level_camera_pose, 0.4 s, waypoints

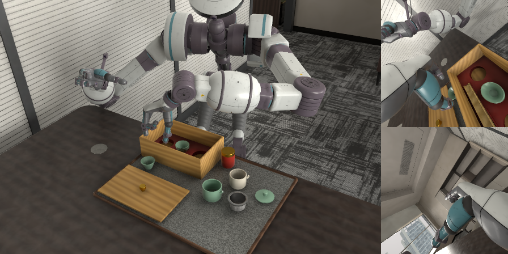R -318 611 1224, 72 -14 -68, -67 -41 -62, 119, tips 21 -14 152, 30 130 154, 6 130 155. L -164 838 1212, -14 97 -20, 85 1 -53, 44, tips 22 -14 153, 22 -102 154, 9 -54 92. Camera 1760, -2 55 83, 100 4 0
R421653556572486432433459438119t500500500i500500500m500500500 L459709553486597480585501447044t500500500i500500500m500500500

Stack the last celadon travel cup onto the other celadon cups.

R420653556 L450719548491599488584501445044i500501500m499500500
